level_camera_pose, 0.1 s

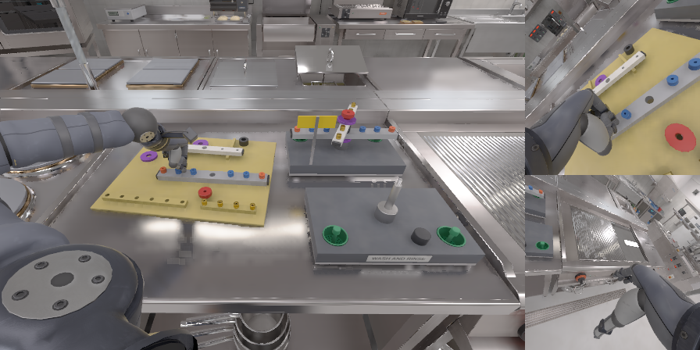R 516 149 3, 0 100 0, 66 0 75, 96, tips 15 -12 123, 21 106 124, 4 106 125, -13 107 122, -28 104 102. L -229 456 581, 0 100 0, -14 0 -99, 0, tips 21 -44 80, 17 -48 124, 6 -44 75, -10 -40 66, -23 -38 59. Base. Head 41 39. Camera 500, 0 64 77, 100 0 0
R629537251500600500566500575096t500500500i500500500m500500500r500500500l500500500 L443614395500600500486500401000t500500500i500500500m500500500r500500500l500500500 B500500500 E500500

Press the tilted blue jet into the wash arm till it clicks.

L442617395500600500486500401000t500499500r500500501
